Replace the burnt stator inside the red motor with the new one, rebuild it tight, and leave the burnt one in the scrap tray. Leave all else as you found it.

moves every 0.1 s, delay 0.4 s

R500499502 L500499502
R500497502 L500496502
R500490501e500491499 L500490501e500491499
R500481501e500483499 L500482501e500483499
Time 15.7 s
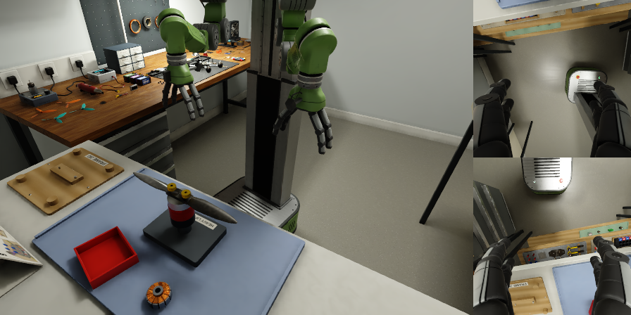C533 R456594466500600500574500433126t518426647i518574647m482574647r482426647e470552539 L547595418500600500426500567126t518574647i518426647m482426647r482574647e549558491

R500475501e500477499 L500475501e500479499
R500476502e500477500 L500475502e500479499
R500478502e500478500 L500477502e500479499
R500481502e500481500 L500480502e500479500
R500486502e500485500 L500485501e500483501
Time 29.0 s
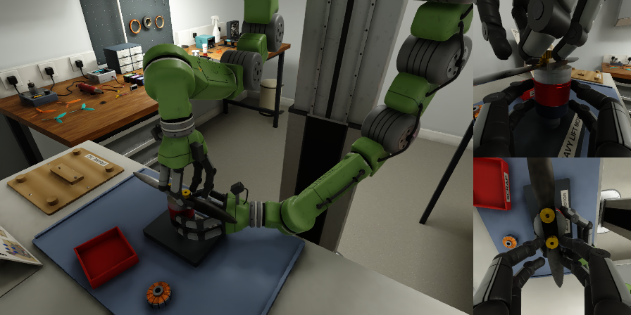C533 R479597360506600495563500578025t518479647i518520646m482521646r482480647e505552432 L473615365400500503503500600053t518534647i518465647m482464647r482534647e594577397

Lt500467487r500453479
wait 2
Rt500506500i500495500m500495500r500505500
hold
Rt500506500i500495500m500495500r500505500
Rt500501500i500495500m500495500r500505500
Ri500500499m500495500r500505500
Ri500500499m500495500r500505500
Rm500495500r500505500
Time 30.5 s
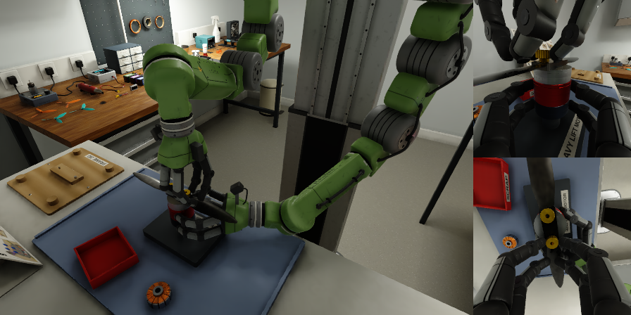C533 R479597360506600495563500578018t518484647i518518646m482510647r482490647e506552432 L473615365400500504504500600049t518532646i518467646m482466646r482533646e594577397

Rt500542468i500447454m500451448r500549447
Rt500541469i500448455m500452450r500548449
Rm500452451r500548450
Rr500548451
Rt501540471
hold
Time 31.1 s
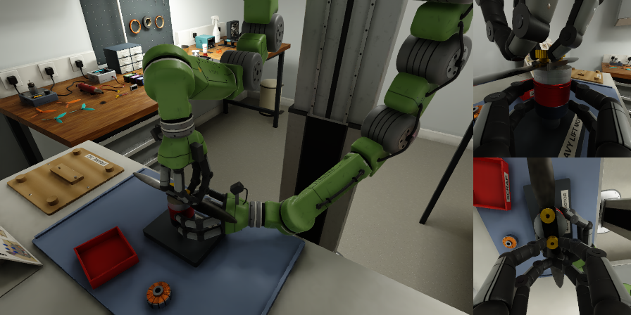C533 R479597360506600495563500578012t518487646i518515645m482505645r482496645e506552432 L473615365400500504504500600049t518532646i518467646m482466646r482533646e594577397

hold
R502498502500492500500
R503498503500483500500
R503498504500479500500
R502498504500480500500
R501498503500488500500
hold
R501499501
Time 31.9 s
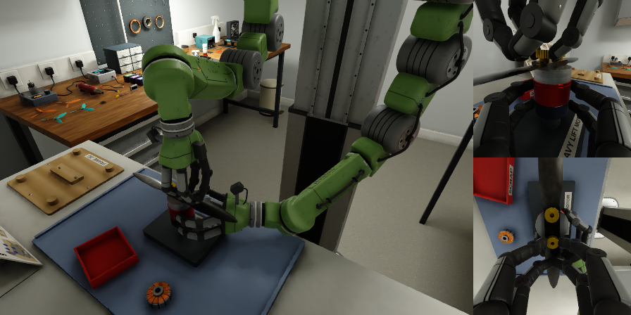C533 R479597360507600496549500587012t520487645i518515645m482504645r482496645e505551432 L473615365400500503503500600049t518532646i518467646m482466646r482533646e594577397

hold
R501499501500498501500
R501499502500491501500
R501498503500484500500t497539471i501448454
R501498504500480500500
R501499504500481500500
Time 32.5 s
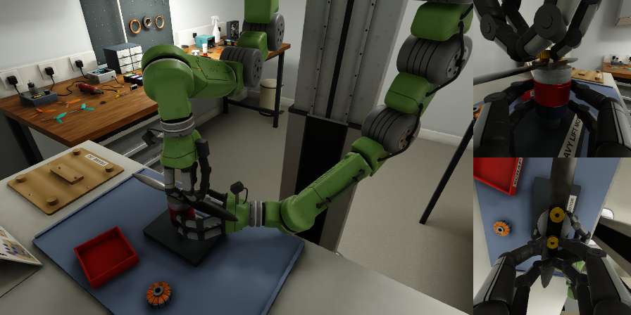C533 R480597361508600497536500593012t521487645i518515645m482504645r482496645e506550432 L473615365400500503503500600049t518532646i518467646m482466646r482533646e594577397

R501499503500488500500
hold
hold
R501498502500490501500
R501498504500479500500
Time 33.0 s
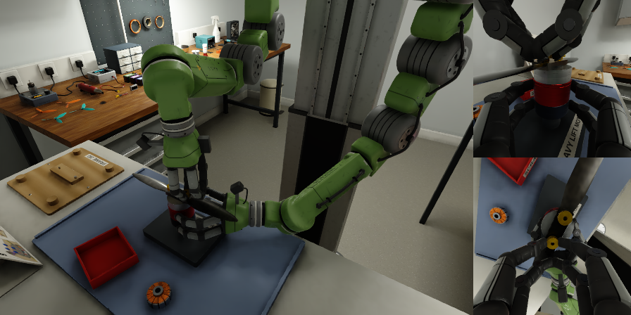C533 R480597362508600500508500600012t518487645i518515645m482504645r482496645e506548432 L473615365400500503503500600049t518532646i518467646m482466646r482533646e594577397

R500499506500467500500e500496500
R499499507500458500500e500497500
R498498507500453500500e500497500
R497499507500452500500e500498500
R496499506500452500500e500500500
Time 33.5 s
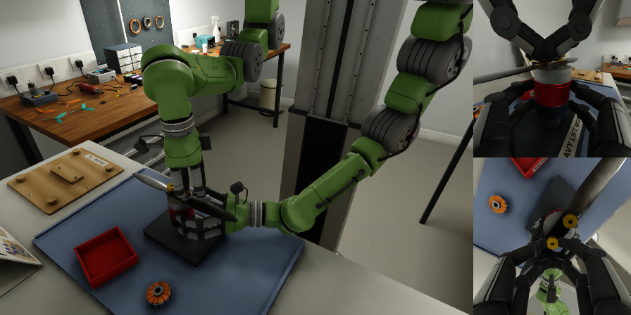C533 R480597363508600501485500599012t517487645i518515645m482504645r482496645e506547432 L473615365400500503503500600049t518532646i518467646m482466646r482533646e594577397

R495499505500454500500e500498500
R496499504500462500500t501539472e500497501
R497499503500473501500e501498501 Le500502500
R498499502500485501500
hold
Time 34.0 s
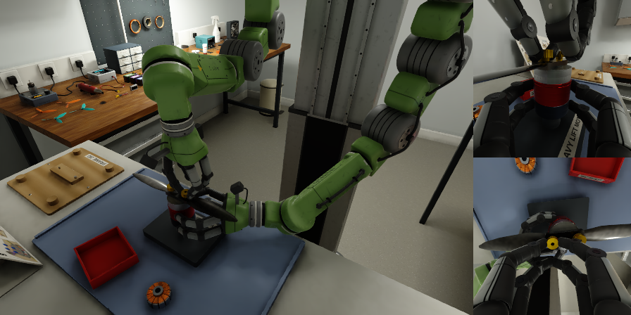C533 R478597366505600507415500552012t517487645i518515645m482504645r482496645e506546432 L473615365400500503503500600049t518532646i518467646m482466646r482533646e594576397

hold
R500498500499502500500t500532481i500456469m500459467r500541467
R501497500499505500500t500512495i500482493m500483492r500517492
R502497500500513500500t500499500i500500501m500500501r500500501
R503498499500524500500t500499500i500501500m500501500r500499500
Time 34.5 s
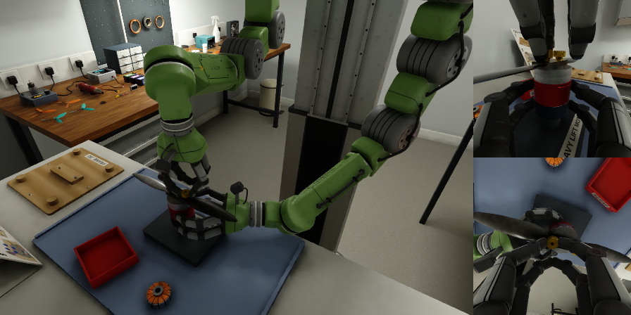C533 R477597367501600508402500520012t518487645i518515645m482504645r482496645e506545432 L473615365400500503503500600049t518532646i518467646m482466646r482533646e594577397

R505499498500538500500t500499499i500501499m500501499r500499499
R506499497500548500500t500499499i500502499m500501498r500499498
R506499496500553500500t500497499i500504499m500505499r500495499
R505499494500554500500t500495500i500505500m500510500r500489500
R504500494500554500500t500495501i500503501m500510501r500489501e499511498 Le500499500
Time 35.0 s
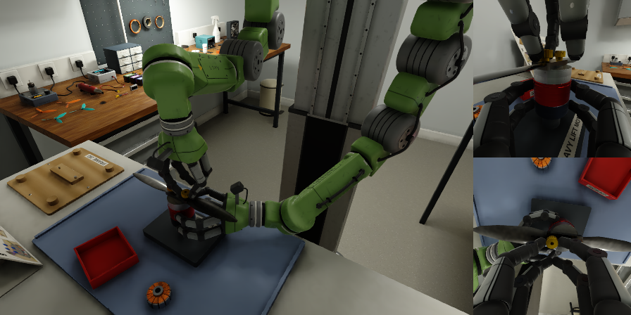C533 R477596366504600507411500545017t518484646i518517646m482507646r482493647e506546432 L473615365400500503503500600049t518532646i518467646m482466646r482533646e594577397

R502500493500554501500t500499501i500500501
R501500493500554500500t500502501i500498501m500504501r500496501e499508499
R499499493500553500500
R497499494500554500500
R497499495500554500500
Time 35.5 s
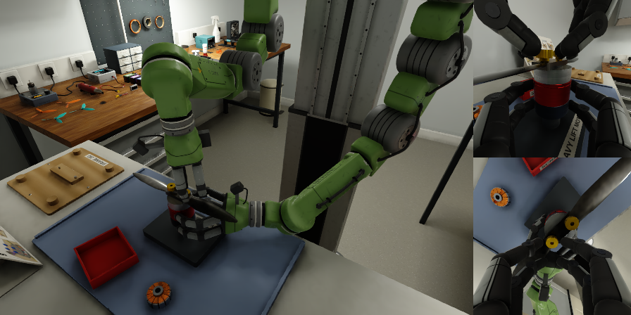C533 R480596363508600501489500599027t518478646i518522646m482516646r482483646e505552431 L473615365400500503503500600049t518532646i518467646m482466646r482533646e594576397

R495500496500554500500
R495499497500554500500
R494499498500554500500e500504499
R494500499500552500500e500504498 Le499497499
R495501501500542500500e499503498 Le501502500
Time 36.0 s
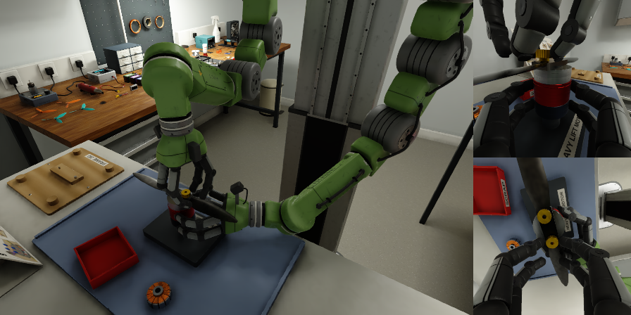C533 R478596359505600494578500563022t518481647i518520647m482519646r482481647e505558430 L473615365400500503503500600049t518532646i518467646m482466646r482533646e594576397

R497501501500531500500
R499500502500517500500
R500499501
hold
hold
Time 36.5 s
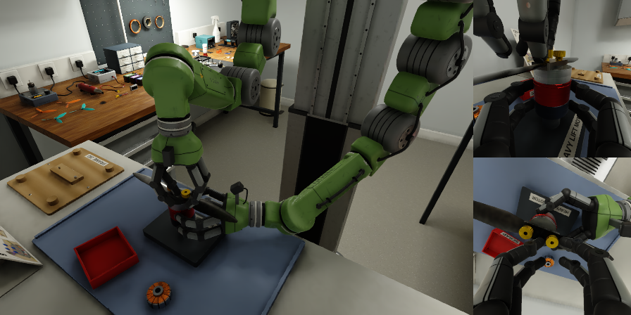C533 R475597358499600492598500480022t518481647i518519647m482519646r482481647e504562429 L473615365400500503503500600049t518532646i518467646m482466646r482533646e593576397

R501500501500499500500t500506500i500495500m500495500r500505500
R502499501500498500500
R502499501500497500500t500506500i500495500r500505500
R502500500500496500500t500503499i500496499m500497499r500503499
R502500500500495500500t500509496i500487495m500490496r500511496
R502500500500492500500t500515493i500479490m500482491r500518491
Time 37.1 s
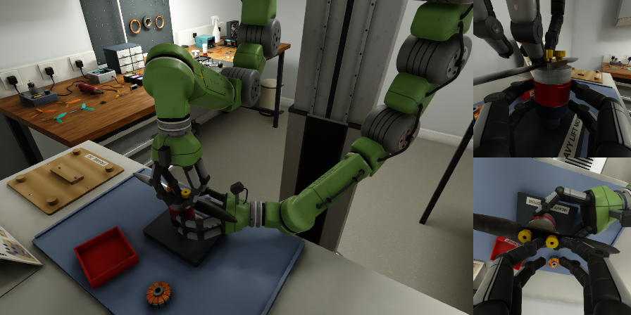C533 R474597359498600492596500471020t518482647i518519647m482518647r482482647e504562429 L473615365400500503503500600049t518532646i518467646m482466646r482533646e594577397

R504499500500480500500t500517492i500476489m500481491r500519491
R506499501500467500500t500518492i500476489m500486493r500514493
R507499502500456500500
R508499502500449500500m500487494
R508499504499445500500
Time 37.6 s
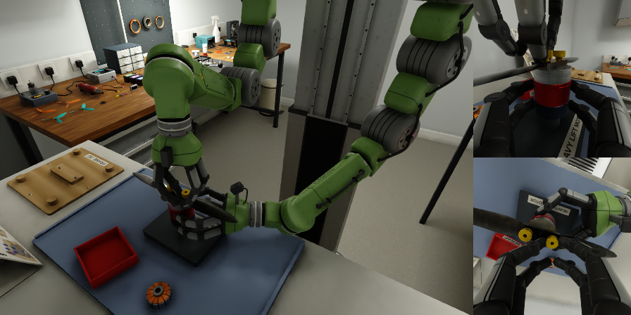C533 R475597359499600492598500480014t518486647i518516647m482507643r482494643e504562429 L473615365400500503503500600049t518532646i518467646m482466646r482533646e594577397

R507499506499444500500
R506499507500444500500
R505499508500444500500
R503499508500444500500
R501499509500444500500
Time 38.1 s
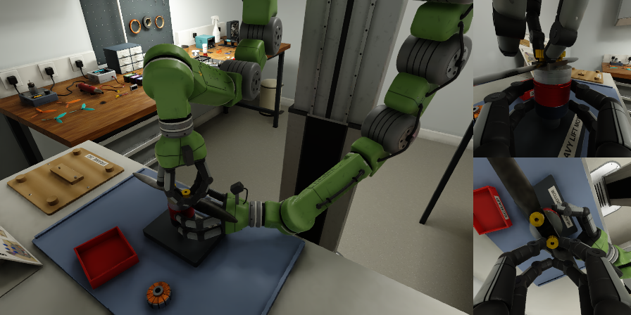C533 R478597359504600494587499549013t518486647i518516646m482506643r482495643e505557430 L473615365400500503503500600049t518532646i518467646m482466646r482533646e594577397

R500499509500444500500
R498499508499445500500
R496499508499445500500e501492501
R495499507500445501500e500497500
R495499505500447501500e500497499
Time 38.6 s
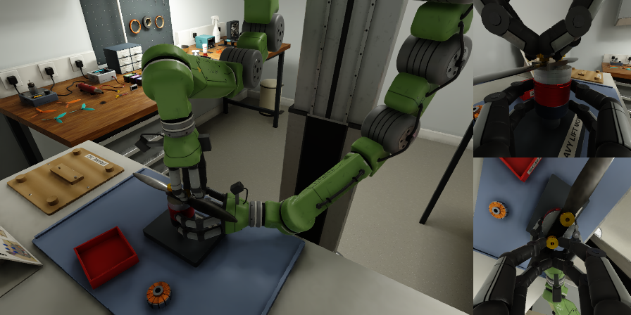C533 R480596363508600501491500600013t518486647i518515646m482505643r482495643e505550432 L473615365400500503503500600049t518532646i518467646m482466646r482533646e594577397

R494499503500453500500e500495500
R496499502500472500500 Le500501500
R499499501500490500500
hold
hold
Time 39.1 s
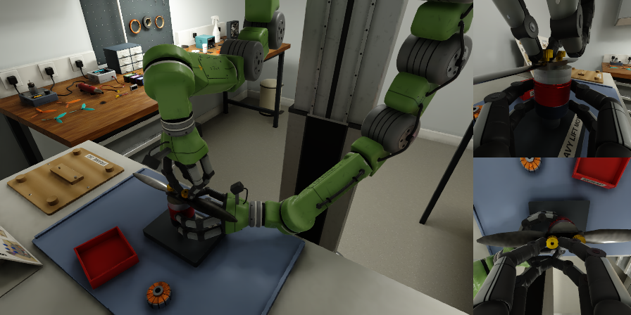C533 R478596367504600507411500545013t518486647i518515646m482505643r482495643e506546432 L473615365400500503503500600049t518532646i518467646m482466646r482533646e594576397

R501498501500502501500t500513494i500482492m500490495r500510495
R501498501500504501500t500505499i500494498m500497499r500503499
R502498500500513500500t500499500i500501500m500501500r500499500
R504498499499524500500t500499500i500501500m500501500r500499500
R505499498499537500500t500499500i500502500m500502500r500498500
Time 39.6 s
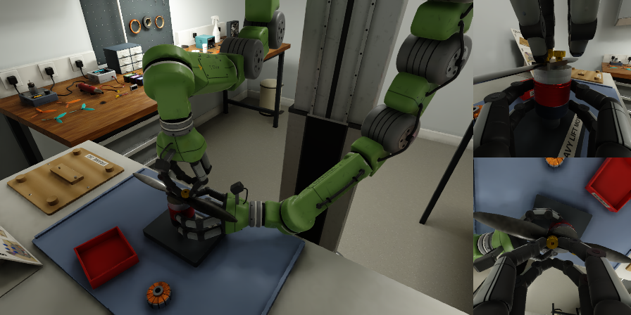C533 R477596367502600508402500521013t518486647i518515646m482505643r482495643e506545432 L473615365400500503503500600049t518532646i518467646m482466646r482533646e594576397

R506499497500548500500t500499500i500502500m500502500r500498500
R506499495500553500500t500497499i500503500m500503500r500497500
R505499494500554500500t500497499i500502500
R503500494500554500500i500500499m500504501r500496501e499508498
R502500493500553500500t500499500i500499500m500506502r500494502
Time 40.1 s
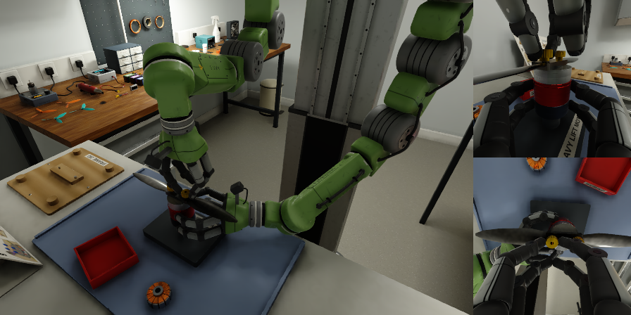C533 R478596366504600506415500553018t518483647i518518647m482507643r482492643e506547432 L473615365400500503503500600049t518532646i518467646m482466646r482533646e594576397

R501500493500554500500t500501500m500507502r500493502
R499499494500554500500t500501500m500506502r500494502e499510498
R498499494500554500500e499509498 Le500500500
R497499495500554500500m500503501r500497501
R496499496500554500500
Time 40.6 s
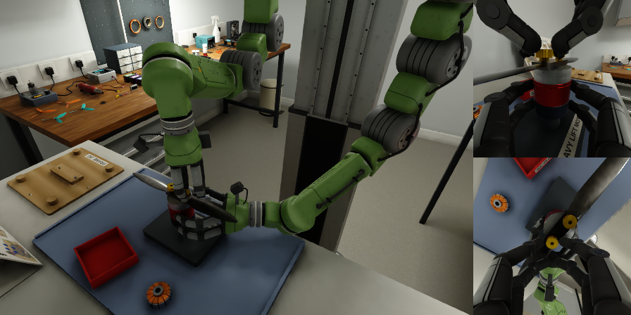C533 R480596363508600500498500600023t518480646i518519646m482512644r482488644e505553431 L473615365400500503503500600049t518532646i518467646m482466646r482533646e594576397

R494500497500554500500
R494500498500554500500
R494499499500552500500e499503499
R495500500500542500500
R497501502500530500500
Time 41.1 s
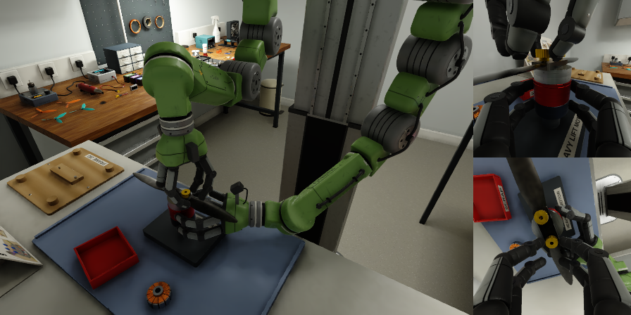C533 R478596359504600493584500555022t518481646i518519647m482518646r482481646e505559430 L473615365400500503503500600049t518532646i518467646m482466646r482533646e594576397

R499501502500517500500
hold
hold
R501499500500498500500t500502500i500497500m500498500r500502500
Rt500505500i500494500m500496500r500504500
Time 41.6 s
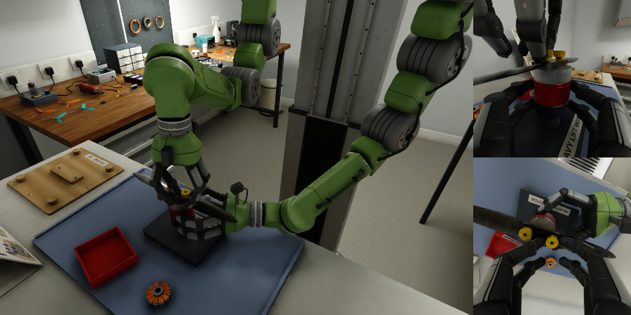C533 R475596359498600492597500475022t518481646i518519647m482519646r482481646e504562429 L473615365400500503503500600049t518532646i518467646m482466646r482533646e593576397

R501499500500497500500r500505500
R501499501500496500500t500502500i500499499m500496500r500505500
R501499501500495501500i500497499m500498500r500501500
R502499500500492501500t500507497i500488496m500493497r500507497
R504499500500480500500t500512495i500479492m500485493r500515493
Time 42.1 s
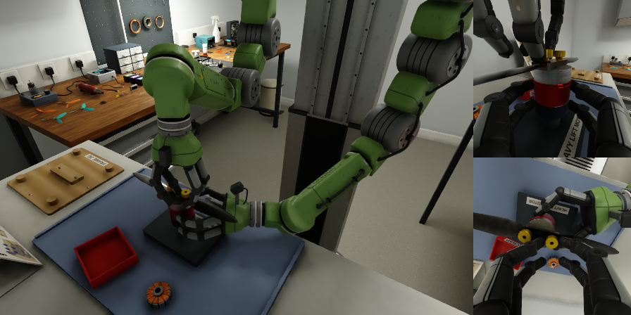C533 R474596359498600492596500472018t518483647i518517647m482518646r482482646e504562429 L473615365400500503503500600049t518532646i518467646m482466646r482533646e593576397

R505499501500467500500t500517493i500474488m500480490r500520490
R507499502500456500500t500516493m500485493r500515493
R508499503500448500500t500516493
R507499504500445500500t500516493
R507499505500444500500
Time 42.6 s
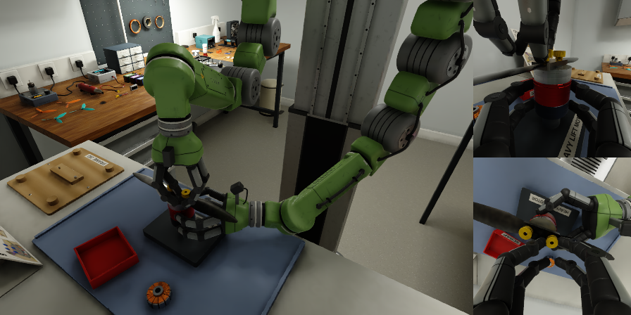C533 R475596358499600492599500489014t518485646i518515647m482509644r482492644e505561429 L473615365400500503503500600049t518532646i518467646m482466646r482533646e593576397

R506499507500444500500
R504499508500444500500
R502499508500444500500
R501499508500445500500
R500499508500445500500
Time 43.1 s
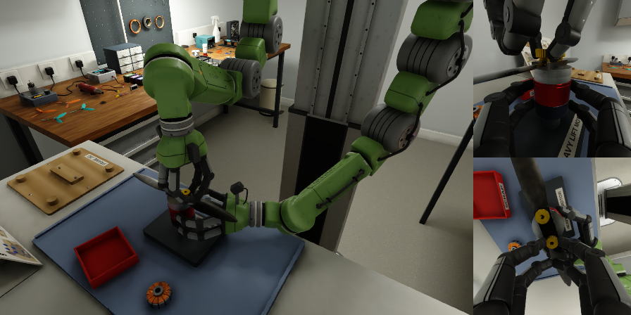C533 R479596360506600495568500574013t518485646i518515647m482506642r482495643e505556431 L473615365400500503503500600049t518532646i518467646m482466646r482533646e593576397

R498499508500444500500
R496499507500444500500e500491501
R495499506500445500500e500497500 Le501502501
R495499505500447500500e500496500
R495499504500453500500e500497500
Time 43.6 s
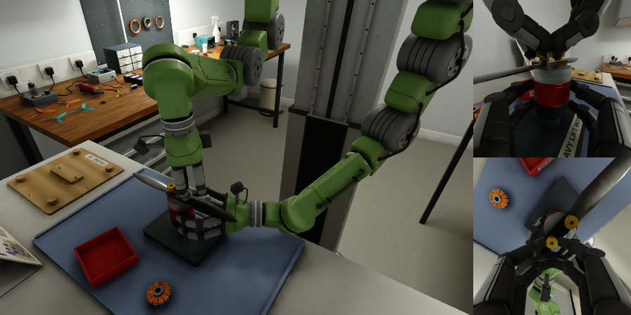C533 R480596364507600503471500596013t518485646i518515647m482506642r482495643e506548432 L473615365400500503503500600049t518532646i518467646m482466646r482533646e593576397

R497499502500471500500e500500500
hold
hold
hold
Rt500508497i500487495m500494497r500506497
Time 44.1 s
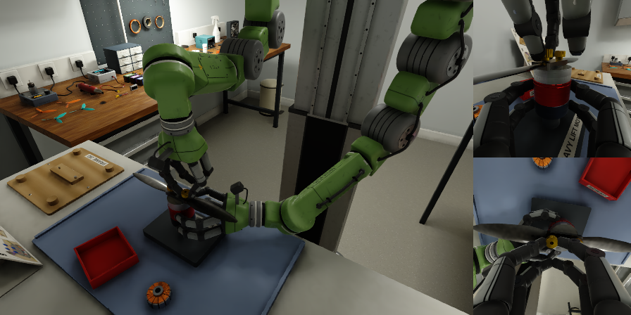C533 R477596367502600508404500530013t518485646i518515647m482506642r482495643e506545432 L473615365400500503503500600049t518532646i518467646m482466646r482533646e593576397

R501498500499504500500t501500500i500499500m500499500r500501500
R502498500499513500500t500499500i500501500m500501500r500499500
R504498499500524500500t500499500i500502500m500501500r500499500
R506499497500539500500t500499500m500502500r500498500
R506499496500550500500t500498500i500502500m500503500r500497500
R506499495500555500500i500502500
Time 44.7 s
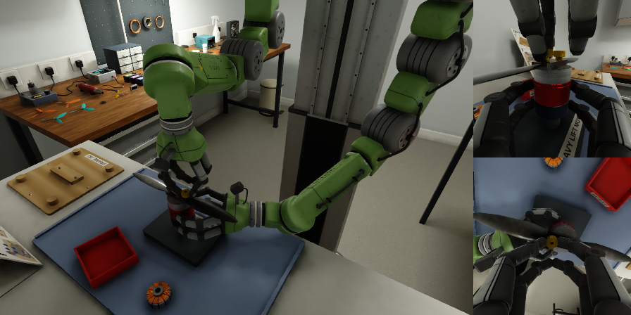C533 R477596367502600508403500523015t518484647i518515647m482506643r482494643e506546432 L473615365400500503503500600049t518532646i518467646m482466646r482533646e593576397

R505500495500556500500t500499499i500502499m500503500r500497500e499509498
R504500494500555500500m500506502r500494502e499505499
R502499493500555500500m500507503r500493503
R500499493500556500500m500507503r500493503
R498499493500556500500t500500501
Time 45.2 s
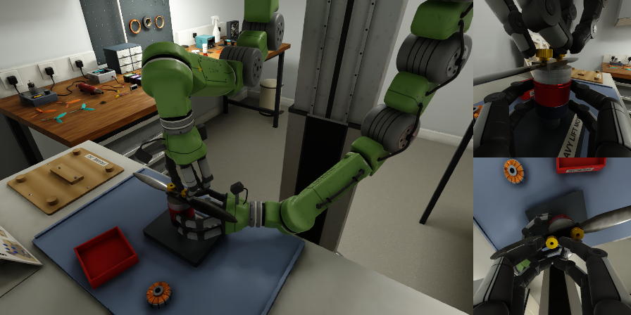C533 R479596365507600504444500583021t518481647i518518647m482509643r482491643e505550431 L473615365400500503503500600049t518532646i518467646m482466646r482533646e593576397

R497500494500556500500m500503501r500497501e499508499
R496500495500556500500e499508498 Le499498500
R495499496500556500500
R494499497500555500500
R494499499500555500500
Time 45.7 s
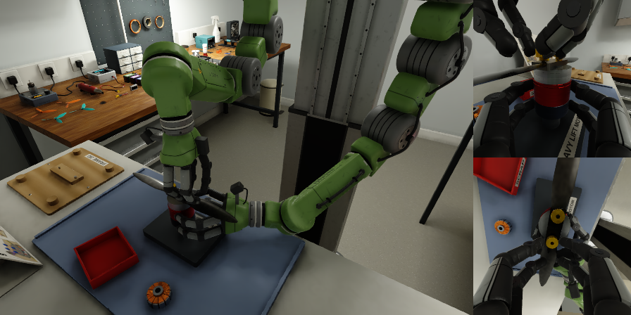C533 R479596361507600497543500590022t519481646i518520646m482517646r482483646e505556430 L473615365400500503503500600049t518532646i518467646m482466646r482533646e594577397

R494500501500556500500e500503499
R494499502500556500500e500500499
R494500503500554500500e500500499
R495500504500544500500
R497501503500532500500
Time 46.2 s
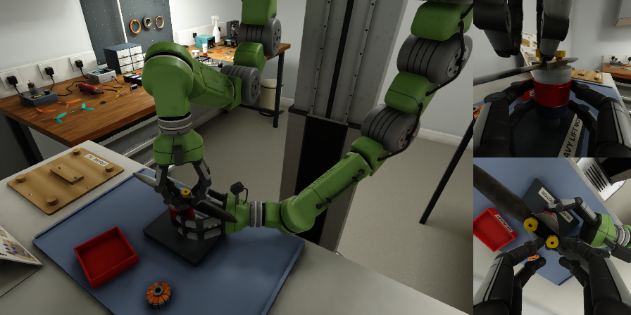C533 R476596358501600492600500509022t519481647i518520646m482519646r482481647e504562429 L473615365400500503503500600049t518532646i518467646m482466646r482533646e593576397

R499501502500517500500
hold
hold
Rt500504500i500498500m500498500r500503500
R502499501500498500500t500506500i500495500m500495500r500505500
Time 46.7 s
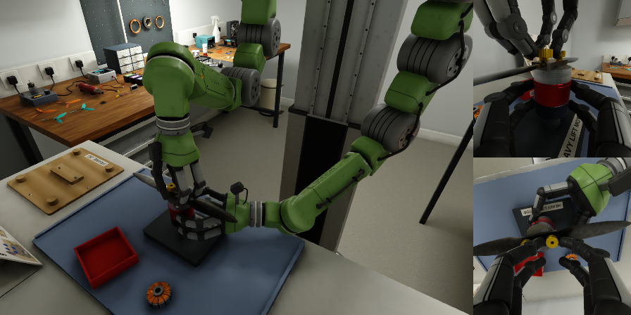C533 R472596360495600494571500430022t519481647i518520646m482519646r482481647e504562429 L473615365400500503503500600049t518532646i518467646m482466646r482533646e593576397

R502499501500497500500t500506500r500505500
R502499501500497500500t500501499i500495500m500495500r500505500e501495501 Le501503501
R502500500500495500500t500505498i500496499m500496499r500504499
R502500500500491501500t500511495i500487495m500489495r500512495
R503499499500479501500t500517493i500479491m500482491r500519491
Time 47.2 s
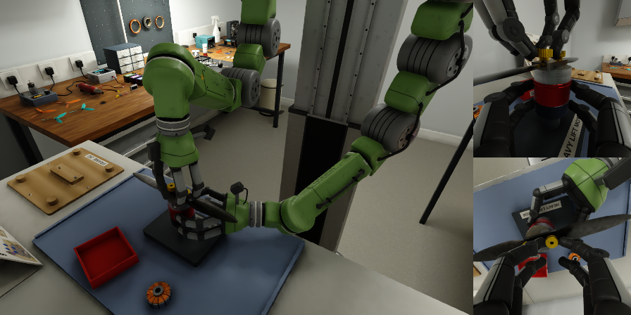C533 R472596360495600494569500427018t519484647i518518646m482517646r482483647e504562429 L473615365400500503503500600049t518532646i518467646m482466646r482533646e593576397

R505499498500466500500t500518492i500477489m500483491r500518490
R507499498500455500500i500477489m500486493
R508499499500447500500i500477489r500513493
R509499500500443500500
R509499502500442500500m500487494
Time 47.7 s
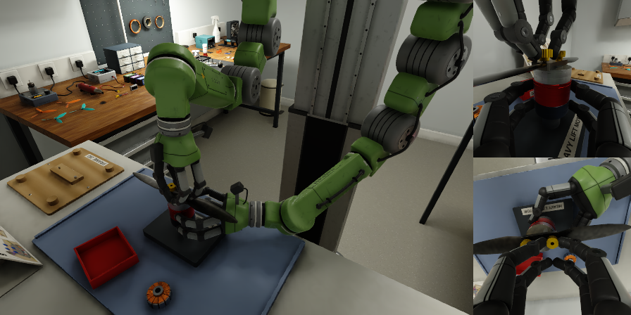C533 R473596359495600494581500441014t519486647i518516647m482507643r482494644e505561430 L473615365400500503503500600049t518532646i518467646m482466646r482533646e594577397

R509499504500443500500
R508499505500443500500 Lt500466486i500547479r500454480
R507499507500443500500
R505498508500443500500
R504499509500442500500
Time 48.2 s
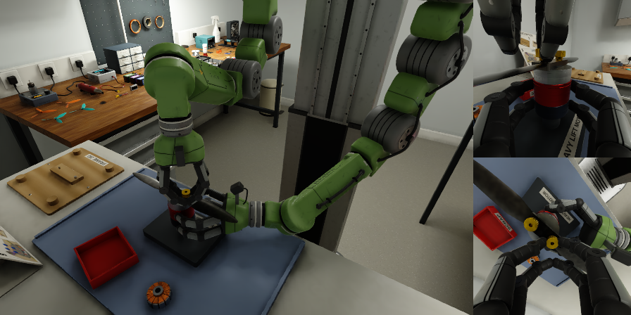C533 R477596359502600493594500533013t519486647i518516646m482506643r482495643e505557431 L473615365400500503503500600049t518532646i518467646m482466646r482533646e594577397

R502499509500442500500
R500499509500443500500
R498499509500443500500e500492499
R497499508500443500500e500497499
R495499507500443500500e500497499
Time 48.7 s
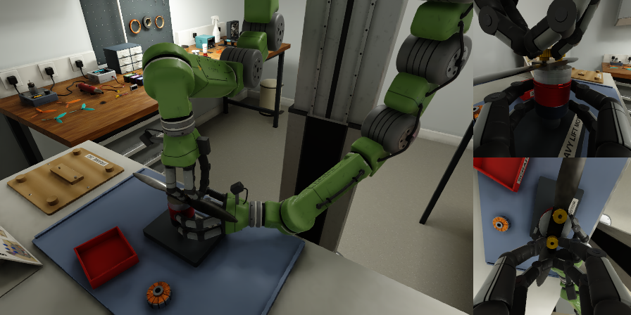C533 R480596362508600499516500599013t519486647i518515646m482506643r482495643e506550432 L473615365400500503503500600049t518532646i518467646m482466646r482533646e594577397

R494499506500446500500e500498499
R495499504500452501500e500499500
R497499502500470501500
R499499501
hold
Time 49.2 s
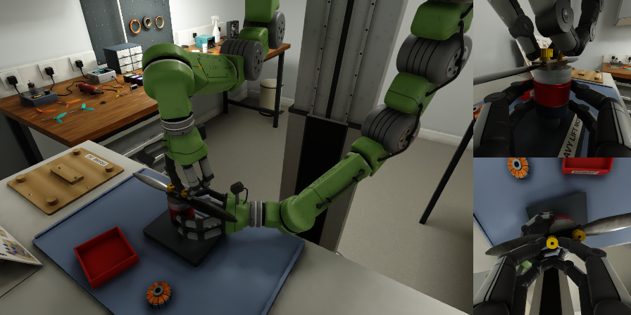C533 R478596366505600506422500562013t519486647i518515646m482506643r482495643e506545432 L473615365400500503503500600049t518532646i518467646m482466646r482533646e594576397

hold
R501498501500501500500t500509497i500488495m500493497r500507497
R501497501500504500500t501500500i500499500m500499500r500501500
R502498500500514500500t500499500i500501500m500501500r500499500
R504498499500525500500t500499500i500501500m500502500r500499500
R505499498500538500500t500499499i500502499r500498499
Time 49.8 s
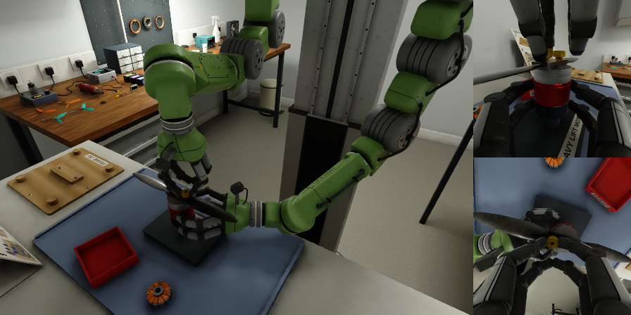C533 R477596367502600508402500521013t519486647i518515646m482506643r482495643e506545432 L473615365400500503503500600049t518532646i518467646m482466646r482533646e593576397

R506500497500549500500t500498500i500503500m500502500r500498500
R506500495500555500500t500497499i500503500m500503500r500497500
R505499494500556500500i500501500e499509499
R504499494500556500500m500505501r500494501
R502499493500556500500t499500500i500499500m500506502r500493502e500509499
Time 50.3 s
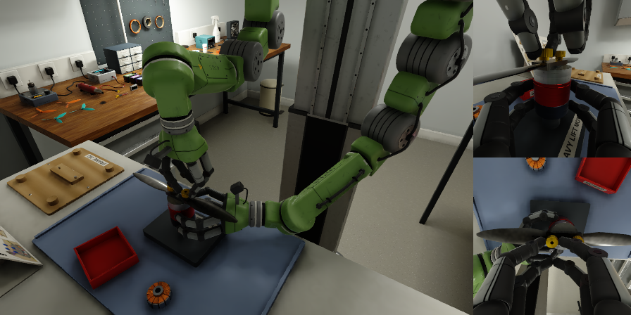C533 R478596366504600507416500554018t519483647i518518647m482508643r482493644e506547432 L473615365400500503503500600049t518532646i518467646m482466646r482533646e593576397

R500499493500555501500m500506502r500493502
R499500493500555500500t500501500m500505502r500494502
R498500494500556500500
R496500495500556500500m500502501
R495499496500556500500e499506499
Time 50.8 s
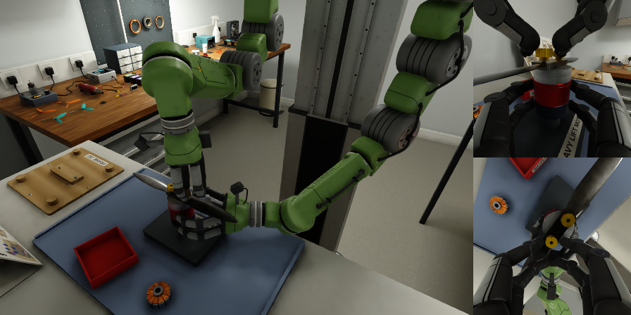C533 R480596363508600500503500600023t519480646i518520646m482513644r482487644e505553431 L473615365400500503503500600049t518532646i518467646m482466646r482533646e594576397

R494499497500556500500
R493499499500555500500m500501500
R493499500500555500500
R493499502500556500500e500504498
R494500503500554500500e500500499
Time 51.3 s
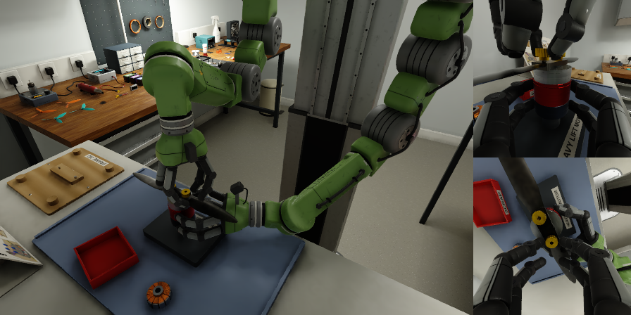C533 R478596359504600493588500548022t519481646i518519646m482518646r482482646e505559430 L473615365400500503503500600049t518532646i518467646m482466646r482533646e594576397

R496500504500544500500e500499500
R498501503500532500500 Le500503501
R499500502500517500500
hold
R501499501500501500500
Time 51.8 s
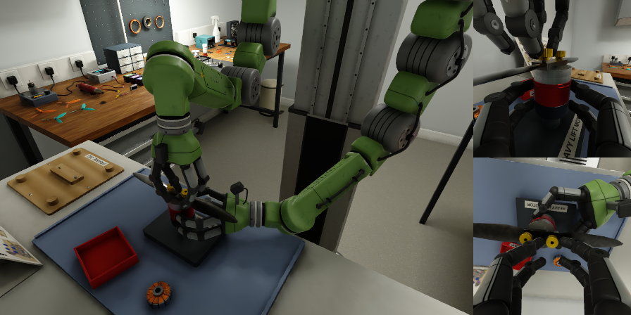C533 R473596359496600493587500450022t519481646i518519646m482519646r482481646e505562429 L473615365400500503503500600049t518532646i518467646m482466646r482533646e593576397

hold
hold
R501500500500498500500t500502500i500498500m500498500r500502500
R501500500500497500500t500505500i500496500m500496500r500504500
R501500500500497500500i500496500m500496500
